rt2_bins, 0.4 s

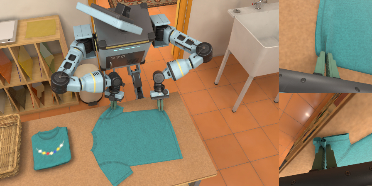R 381 -147 816, 21 -14 -97, 57 82 0, 6. L 473 137 817, 51 -4 -86, -10 -99 -1, 6. Base. Camera 1370 -240 2048, -64 17 -75, 26 97 0

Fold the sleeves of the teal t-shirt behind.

0 128 128 131 129 131 130 238 128 128 130 129 131 127 238 128 128 128
